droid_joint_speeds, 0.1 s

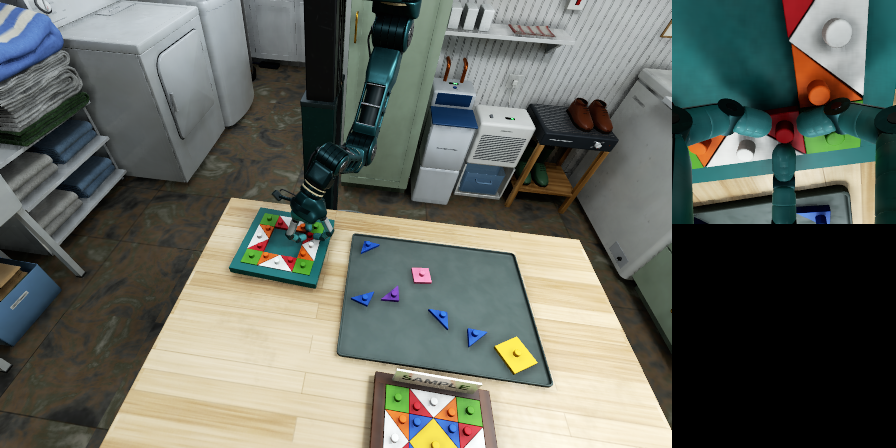R joints 103 31 93 -19 -88 -156, -70 -483 27, 0 0 -100, 68 73 0, 22, tips 0 -19 136, 17 10 136, -17 10 136. Torso joints 603. Base. Camera 74 -1082 732, -8 68 -73, 99 16 4

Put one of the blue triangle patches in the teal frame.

[-0.01, 0.06, 0.08, 0.00, -0.14, -0.04, 0.84, 0.000, 0.000, 0.000, 0.000, 0.000, 0.000, 0.000, 0.000, 0.000, 0.001, 0.000, 0.000, 0.00]
